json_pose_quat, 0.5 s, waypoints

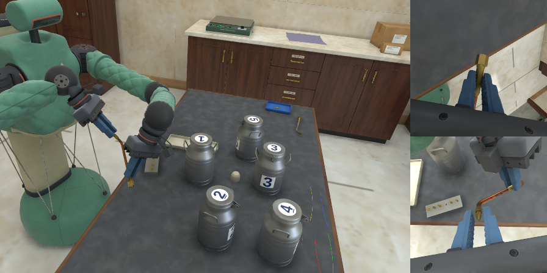R 733 -284 1043, 55 26 -79, 43 -90 1, 16. L 839 -330 950, -25 -42 -87, -29 -83 48, 11. Base. Camera 1339 -890 1563, -35 77 -54, 89 45 7
{"right": {"position": [0.733, -0.284, 1.043], "rotation": [0.069, -0.923, -0.210, -0.316], "gripper": 0.016}, "left": {"position": [0.839, -0.330, 0.950], "rotation": [0.237, 0.952, -0.173, -0.087], "gripper": 0.011}, "base": [0.000, 0.000, 0.000]}

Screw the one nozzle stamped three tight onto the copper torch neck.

{"right": {"rotation": [-0.103, -0.684, -0.655, -0.304]}, "left": {"position": [0.839, -0.329, 0.950], "rotation": [0.236, 0.952, -0.173, -0.088], "gripper": 0.000}}
